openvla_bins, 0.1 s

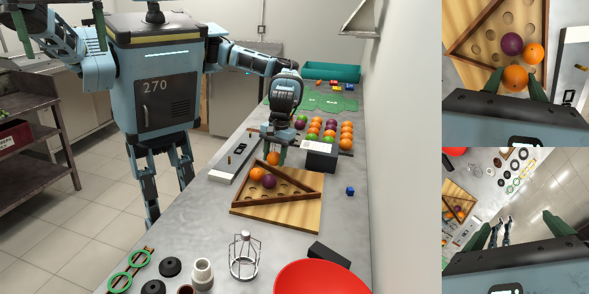R -274 -178 523, 5 91 41, -83 26 -49, 110. L 182 43 1006, -5 91 41, -75 -31 58, 51. Base. Camera 608, 0 -88 -47

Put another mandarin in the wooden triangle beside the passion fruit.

128 128 128 128 128 128 255 128 134 131 128 128 128 100 128 128 128
